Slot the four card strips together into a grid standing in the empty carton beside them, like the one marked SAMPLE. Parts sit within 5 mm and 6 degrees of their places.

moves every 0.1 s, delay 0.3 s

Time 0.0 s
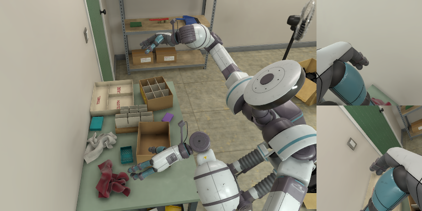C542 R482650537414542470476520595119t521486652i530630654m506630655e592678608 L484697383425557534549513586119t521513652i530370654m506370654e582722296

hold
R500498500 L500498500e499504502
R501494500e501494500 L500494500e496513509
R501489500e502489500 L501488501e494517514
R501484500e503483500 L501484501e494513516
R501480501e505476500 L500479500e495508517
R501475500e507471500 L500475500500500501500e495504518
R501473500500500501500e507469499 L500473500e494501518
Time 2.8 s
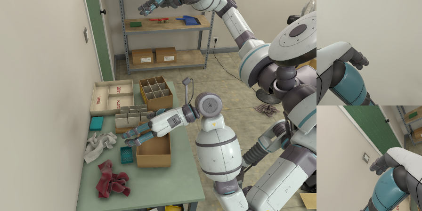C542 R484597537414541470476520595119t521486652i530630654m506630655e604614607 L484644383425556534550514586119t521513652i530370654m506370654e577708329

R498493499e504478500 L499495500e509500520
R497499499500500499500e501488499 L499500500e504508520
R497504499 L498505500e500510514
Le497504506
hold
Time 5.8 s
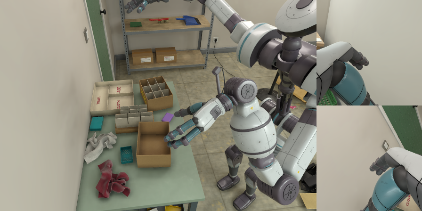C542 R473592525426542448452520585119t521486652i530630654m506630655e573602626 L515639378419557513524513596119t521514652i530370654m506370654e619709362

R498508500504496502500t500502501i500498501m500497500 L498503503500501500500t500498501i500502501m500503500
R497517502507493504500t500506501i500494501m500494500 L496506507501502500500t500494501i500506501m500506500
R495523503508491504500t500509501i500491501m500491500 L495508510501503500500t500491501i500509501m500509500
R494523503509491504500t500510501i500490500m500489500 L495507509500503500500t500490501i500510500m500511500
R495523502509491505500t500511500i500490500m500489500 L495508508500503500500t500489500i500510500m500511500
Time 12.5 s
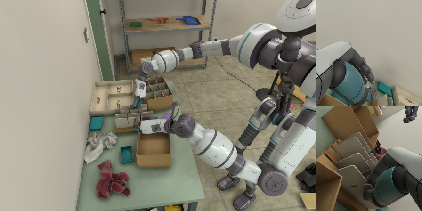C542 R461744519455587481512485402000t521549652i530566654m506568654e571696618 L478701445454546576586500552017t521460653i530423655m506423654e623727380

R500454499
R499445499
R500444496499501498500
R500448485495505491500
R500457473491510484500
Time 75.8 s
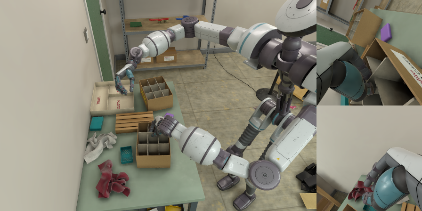C542 R459693496535546419408500461013t522541653i530575655m506574654e553655619 L492745461454589507499507400000t522451653i530434654m505433654e607707373

hold
Rt499496501i500504500m500505500 Lt502489496i500507497m501504498
Rt499492501i500507500m500508500 Lt499500500i500501500m500501500
Rt500491500i500509500m500509500 Lt500501500i500499500m500499500
hold
Rt500497500 Lt500500499i500499500m500499500
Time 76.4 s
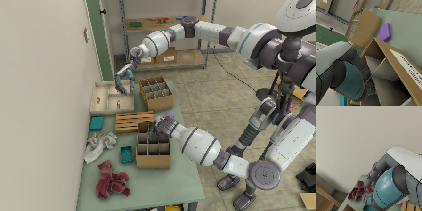C542 R459693496535546419408500461019t521538653i530578655m506578654e553655619 L492746461455589507499507400000t522452653i530433655m506433654e608707373

Lt500501500i500499500m500498500
Lt500505500i500494500m500494500
Lt500510500i500488500m500491500
Lt500512500i500483499m500489500
Lt500512500i500482498m500489500
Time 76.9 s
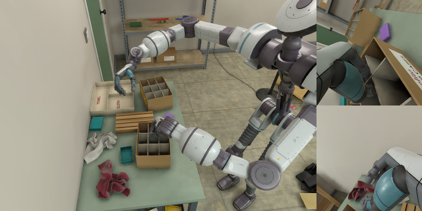C542 R459693496535546419408500461032t521532653i530584655m506584654e553655619 L492746461455589507499507400004t521455653i530431655m505430655e608707373

Lt500506500i500486498
Li500493500
Li500503501
Li500506502
L500498500i500506501
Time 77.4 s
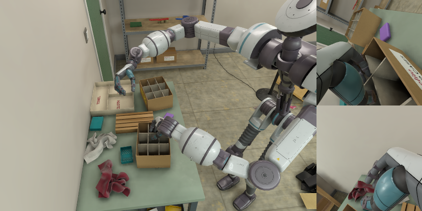C542 R459693496535546419408500461032t521532654i530584655m506584654e553655619 L492746461455589507499507400035t521468653i530409653m505416655e608707373

L500494500
L500487500
L500479500
L500470499
L500463499
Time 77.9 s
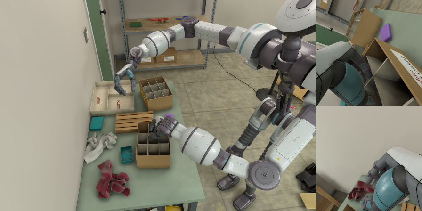C542 R459693496535546419408500461032t521532654i530584655m506584654e553655619 L492743461454589507499507400032t521468653i530415655m505416655e607706373

L502461494
L505461485e499480484
L508465474
L510469467
L511474465
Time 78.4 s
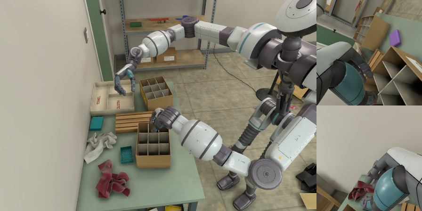C542 R459693496535546418408500461032t521532654i530584655m506584654e553655619 L493725458454589507499507400032t521468653i530415655m505416655e605698368

L511476466
L509480472
L506487481
L503493490500500499500
hold
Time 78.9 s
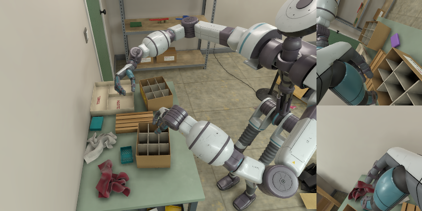C542 R459693496535546418408500461032t521532654i530584655m506584654e553655619 L499710441454588507499507400032t521468653i530415655m505416655e612692356

L500500499
hold
hold
hold
hold
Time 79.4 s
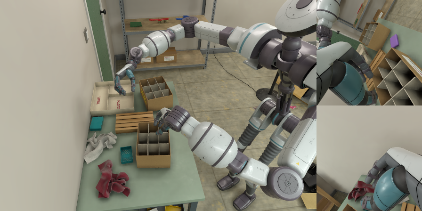C542 R459693496535546419408500461032t521532654i530584655m506584654e553655619 L500709439455589507499507400032t521468653i530415655m505416655e613691355

hold
hold
hold
hold
hold
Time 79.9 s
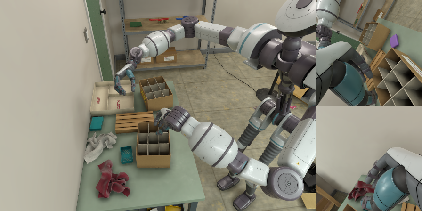C542 R459693496535546419408500461032t521532654i530584655m506584654e553655619 L500709439455589507499507400032t521468653i530415655m505416655e613691355

done
